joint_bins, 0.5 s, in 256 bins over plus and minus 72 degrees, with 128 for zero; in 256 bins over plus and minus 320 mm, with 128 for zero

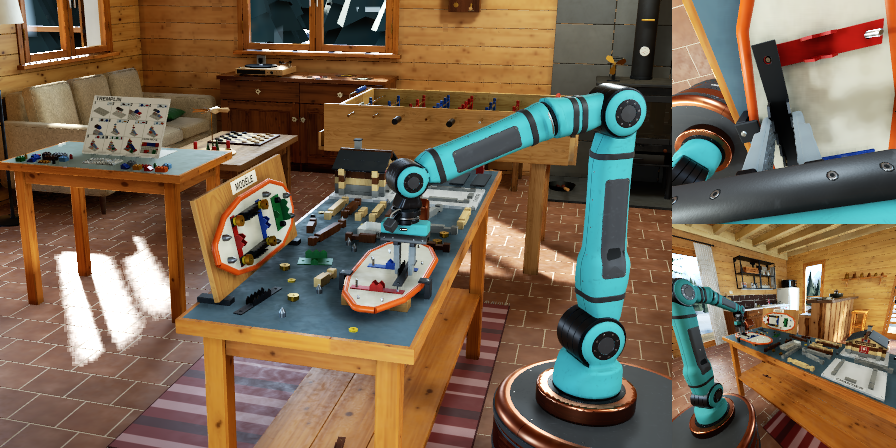R joints -8 -5 114 0 70 122, 584 77 71, 0 0 -100, 92 -39 0, 21. Base. Camera 965 1904 735, -11 -95 -28, -99 12 0

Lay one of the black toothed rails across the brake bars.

128 129 130 128 125 128 0 128 128 128
